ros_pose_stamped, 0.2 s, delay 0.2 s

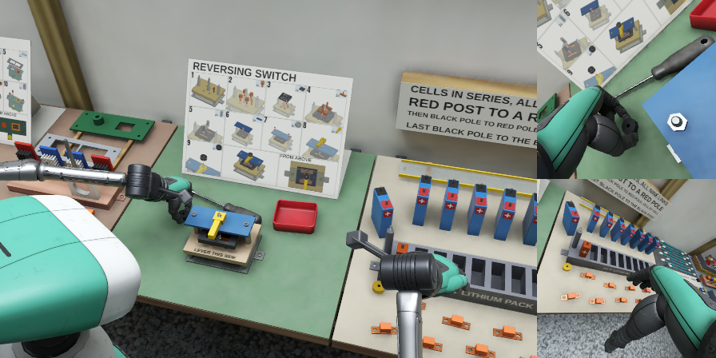R 535 -308 1069, 0 0 -100, 100 0 0, 96, tips 15 -12 123, 21 106 124, 4 106 125, -13 107 122, -28 104 102. L 503 322 869, -1 -1 -100, -95 -32 1, 11, tips 15 -28 124, 15 -64 126, 6 -45 62, -10 -43 56, -22 -42 51. Base. Camera -41 -550 1926, 50 52 -69, 68 -73 -5
right_pose: {position: {x: 0.5346, y: -0.3081, z: 1.0691}, orientation: {x: 0.707, y: 0.707, z: 0.000, w: 0.000}}
right_gripper: {position: 0.0960}
right_thumb: {thumb_x: 0.0149, thumb_y: -0.0120, thumb_z: 0.1231}
right_index: {index_x: 0.0211, index_y: 0.1056, index_z: 0.1242}
right_middle: {middle_x: 0.0039, middle_y: 0.1063, middle_z: 0.1253}
right_ring: {ring_x: -0.0125, ring_y: 0.1067, ring_z: 0.1216}
right_little: {little_x: -0.0282, little_y: 0.1044, little_z: 0.1022}
left_pose: {position: {x: 0.5029, y: 0.3220, z: 0.8689}, orientation: {x: 0.813, y: -0.582, z: 0.001, w: 0.007}}
left_gripper: {position: 0.0114}
left_thumb: {thumb_x: 0.0154, thumb_y: -0.0281, thumb_z: 0.1243}
left_index: {index_x: 0.0150, index_y: -0.0641, index_z: 0.1256}
left_middle: {middle_x: 0.0064, middle_y: -0.0450, middle_z: 0.0625}
left_ring: {ring_x: -0.0102, ring_y: -0.0425, ring_z: 0.0561}
left_little: {little_x: -0.0219, little_y: -0.0419, little_z: 0.0509}
base: {forward: 0.0000, left: 0.0000, turn_left: 0.000}

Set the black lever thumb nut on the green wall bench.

right_pose: {position: {x: 0.5348, y: -0.3085, z: 1.0687}, orientation: {x: 0.707, y: 0.707, z: 0.000, w: 0.000}}
left_pose: {position: {x: 0.5030, y: 0.3215, z: 0.8649}, orientation: {x: 0.813, y: -0.582, z: 0.001, w: 0.006}}
left_gripper: {position: 0.0000}
left_thumb: {thumb_x: 0.0156, thumb_y: -0.0382, thumb_z: 0.1218}
left_index: {index_x: 0.0168, index_y: -0.0539, index_z: 0.1230}
left_middle: {middle_x: 0.0064, middle_y: -0.0451, middle_z: 0.0627}
left_ring: {ring_x: -0.0103, ring_y: -0.0428, ring_z: 0.0560}
left_little: {little_x: -0.0215, little_y: -0.0418, little_z: 0.0512}
base: {forward: 0.0000, left: 0.0001, turn_left: -0.001}
